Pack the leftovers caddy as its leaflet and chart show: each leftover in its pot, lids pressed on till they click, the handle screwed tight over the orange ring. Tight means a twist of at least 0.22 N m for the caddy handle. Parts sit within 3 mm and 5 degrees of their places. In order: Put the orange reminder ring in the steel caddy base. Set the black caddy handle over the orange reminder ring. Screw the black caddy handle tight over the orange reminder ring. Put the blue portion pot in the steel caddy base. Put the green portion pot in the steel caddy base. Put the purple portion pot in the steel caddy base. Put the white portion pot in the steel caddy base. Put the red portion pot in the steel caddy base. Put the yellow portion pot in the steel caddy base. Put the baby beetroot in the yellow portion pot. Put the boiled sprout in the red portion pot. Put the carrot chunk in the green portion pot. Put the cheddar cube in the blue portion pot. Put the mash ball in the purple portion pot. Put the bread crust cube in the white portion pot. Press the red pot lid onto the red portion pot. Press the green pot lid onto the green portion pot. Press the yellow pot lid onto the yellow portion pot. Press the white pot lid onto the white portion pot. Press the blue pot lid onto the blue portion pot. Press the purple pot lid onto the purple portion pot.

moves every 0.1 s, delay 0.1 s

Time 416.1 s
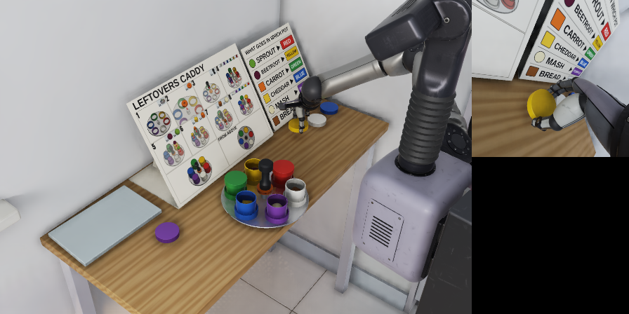C538 R546724578500600500493500600051t512507605i520571605m505570605r492534550e609642528

R465481449r500500498
R463490447e473488495
R463496446e468491495
R463499446r500501499e465493494
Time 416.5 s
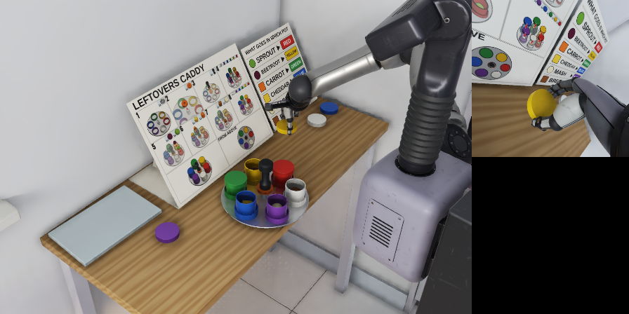C538 R534717561500600500493499600051t512507605i520571605m505570605r492534548e600637526

R463500446e461493492
R463500446e459495490
R463501446e457497488
R467503452m500484496r499501499e460500488
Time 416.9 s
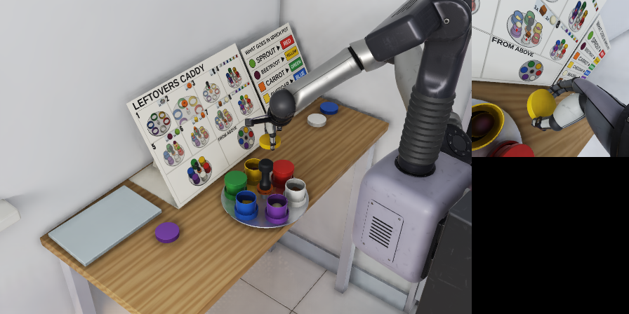C538 R521717542500600500493500600051t512507605i520571605m505570605r492535547e586635522

R474505461e467502489
R483506474e477504493
R491506486
hold
